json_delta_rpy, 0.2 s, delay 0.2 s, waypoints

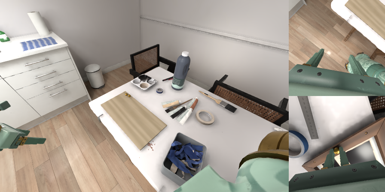R -236 -626 794, 1 -1 -100, -100 10 -1, 17. L 538 234 939, 28 -31 -91, -76 -65 -1, 80. Base. Head -29 44. Camera 144 -39 1363, 63 -35 -69, -48 -88 0

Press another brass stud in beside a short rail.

{"right": {"position": {"x": -0.2, "y": 0.8, "z": 0.1}, "rotation": {"roll": -0.3, "pitch": -0.1, "yaw": 0.0}, "grip": 0.24}, "left": {"position": {"x": 0.3, "y": 0.0, "z": -0.5}}, "base": {"forward": 0.0, "left": -0.2, "turn_left": 0.0}}
